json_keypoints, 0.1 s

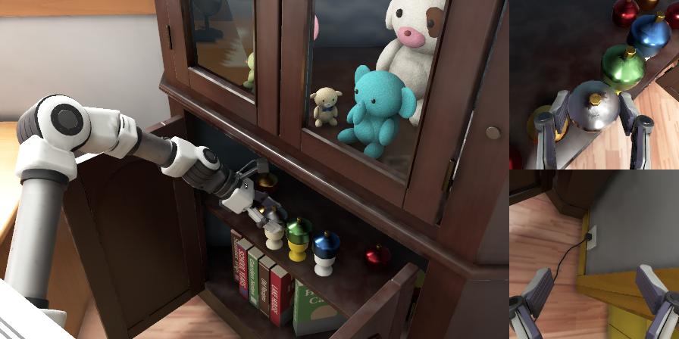R 488 -297 17, 58 39 -71, 80 -42 43, 96. L 629 426 88, 61 -41 -68, -56 -83 0, 59. Camera 154 -244 867, 42 67 -62, 84 -55 -2
{"right": {"points": [418.4, -343.7, 102.7, 441.9, -272.9, -7.8, 534.8, -321.6, 41.6]}, "left": {"points": [556.2, 474.9, 169.5, 606.8, 393.1, 87.8, 651.0, 458.0, 87.9]}}

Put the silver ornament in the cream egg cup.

{"right": {"points": [418.5, -343.7, 102.5, 442.0, -272.8, -7.9, 534.9, -321.6, 41.5]}, "left": {"points": [557.0, 475.0, 169.4, 604.8, 388.9, 87.7, 654.7, 462.2, 87.8]}}
